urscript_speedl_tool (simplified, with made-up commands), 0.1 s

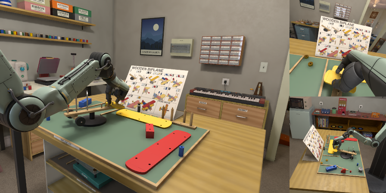R -148 235 919, -24 92 30, 79 0 62, 13, tips 18 34 149, 20 78 151, 8 54 75, -14 52 67. Base. Camera 332, 1 22 98, 100 -5 0

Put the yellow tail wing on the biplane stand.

speedl(in_tool([0.000, 0.000, 0.000, 0.00, 0.00, 0.00]), a=5)
rq_move(255)
set_thumb([-0.002, -0.054, 0.011])
set_index([-0.010, 0.055, 0.015])
set_middle([0.000, -0.010, 0.024])
set_ring([0.000, -0.010, 0.034])
set_base([0.000, 0.000, 0.00])
